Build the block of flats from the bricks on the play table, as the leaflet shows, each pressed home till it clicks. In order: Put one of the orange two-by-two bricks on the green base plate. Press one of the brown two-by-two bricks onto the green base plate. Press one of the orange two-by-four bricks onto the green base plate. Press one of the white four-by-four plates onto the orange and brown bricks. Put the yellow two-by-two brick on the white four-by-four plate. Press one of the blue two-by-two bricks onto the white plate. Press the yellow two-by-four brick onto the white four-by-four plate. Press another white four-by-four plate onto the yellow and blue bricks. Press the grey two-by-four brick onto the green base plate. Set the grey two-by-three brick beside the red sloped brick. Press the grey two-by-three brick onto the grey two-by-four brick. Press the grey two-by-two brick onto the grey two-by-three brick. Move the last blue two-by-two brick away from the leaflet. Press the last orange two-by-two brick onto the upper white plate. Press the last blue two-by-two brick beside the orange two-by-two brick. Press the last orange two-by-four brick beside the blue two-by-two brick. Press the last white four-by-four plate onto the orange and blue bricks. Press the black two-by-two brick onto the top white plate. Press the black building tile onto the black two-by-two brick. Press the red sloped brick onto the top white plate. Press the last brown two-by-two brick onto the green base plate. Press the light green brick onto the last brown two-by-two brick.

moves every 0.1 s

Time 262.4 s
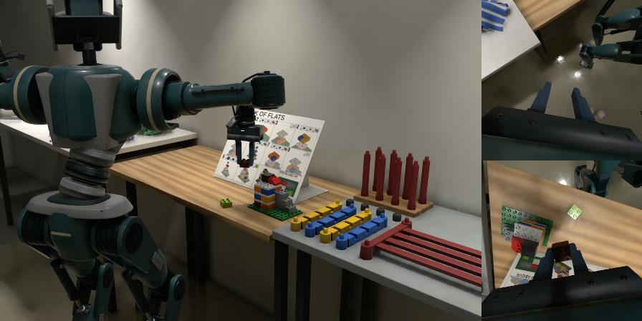C516 R505612624500600501407500535030e515541551 L289569693534594499496500400040e260553629

R535496457499517500500
R535497457500516499500
R533505459500515499500
R531515462500514500500e482492483
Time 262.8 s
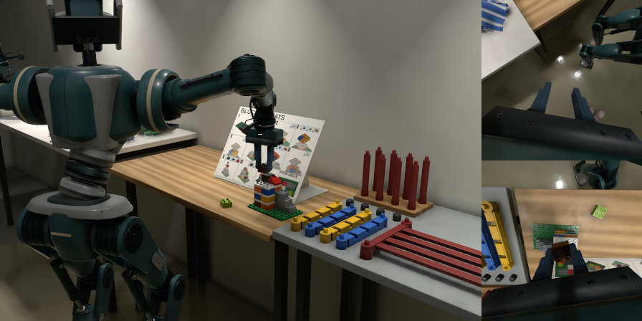C516 R519612606500600501418500557030e503531537 L289569693534594499496500400040e260554629

R525529469499513500500e493498492
R519539477499512500500e504505502
R512543485499510499500
R506542491500509499500
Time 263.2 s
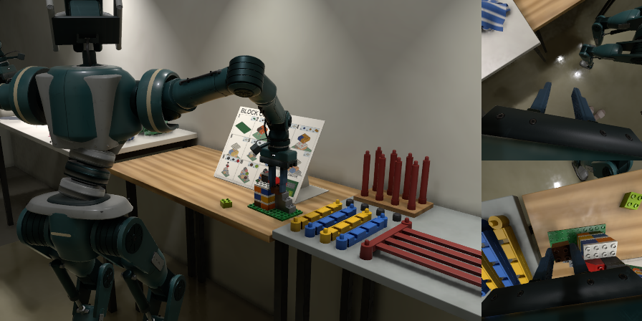C516 R528627595500600500430500571030e503532537 L289569693534594499496500400040e260554629

R502533496500507500500
R501523499500505500500
R500515500
R500509500
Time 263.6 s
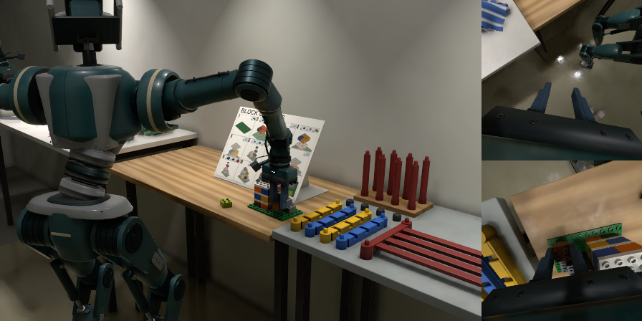C516 R529638594500600500435500576030e507535541 L289569693534594499496500400040e260554629

R500505501
R500502501
hold
hold
hold
R500500500
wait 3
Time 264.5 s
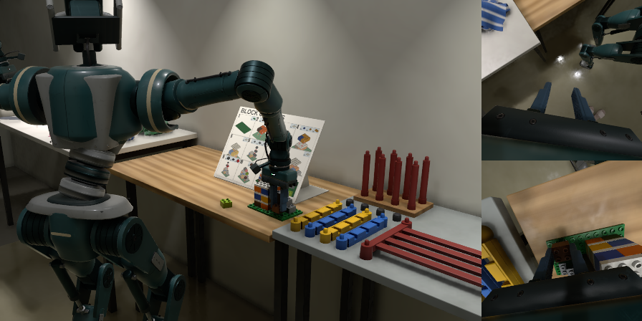C516 R529640594500600500435500576030e508535542 L289569693534594499496500400040e260554629

R499502500
R498504499
R499505499
R500505500
